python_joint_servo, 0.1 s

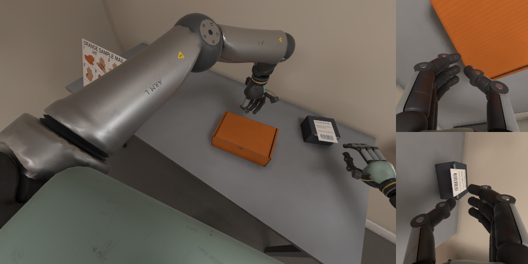R joints 54 76 -95 97 18 5 79, 633 -363 131, 84 43 -34, 34 8 94, 20, tips 0 -19 145, 23 18 147, 0 18 147, -23 18 146. L joints 99 -8 -133 43 -62 38 115, 679 33 146, 0 -1 -100, -84 54 -1, 5, tips 0 12 145, 23 -11 147, 0 -11 146, -23 -11 147. Torso joints 754. Base. Head 24 54. Camera 122 27 691, 53 24 -81, 41 -91 0
right.servo_j([0.945, 1.321, -1.662, 1.698, 0.312, 0.085, 1.381])
right.gripper.move(0.020)
right.move_thumb(0.000, -0.019, 0.145)
right.move_index(0.023, 0.018, 0.147)
right.move_middle(0.000, 0.018, 0.147)
right.move_ring(-0.023, 0.018, 0.146)
left.servo_j([1.736, -0.137, -2.328, 0.759, -1.081, 0.661, 2.011])
left.gripper.move(0.005)
left.move_thumb(0.000, 0.012, 0.145)
left.move_index(0.023, -0.011, 0.147)
left.move_middle(0.000, -0.011, 0.146)
left.move_ring(-0.023, -0.011, 0.147)
torso.move(0.754)
base.move(0.000, 0.000, 0.000)
head.move(0.420, 0.949)

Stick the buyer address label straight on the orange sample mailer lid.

right.servo_j([0.929, 1.300, -1.663, 1.676, 0.344, 0.089, 1.371])
right.gripper.move(0.018)
right.move_thumb(0.000, -0.018, 0.145)
right.move_index(0.023, 0.016, 0.146)
right.move_middle(0.000, 0.017, 0.146)
right.move_ring(-0.023, 0.017, 0.146)
left.servo_j([1.736, -0.138, -2.329, 0.757, -1.081, 0.663, 2.010])
left.move_index(0.023, -0.011, 0.146)
left.move_ring(-0.023, -0.010, 0.146)
head.move(0.418, 0.950)
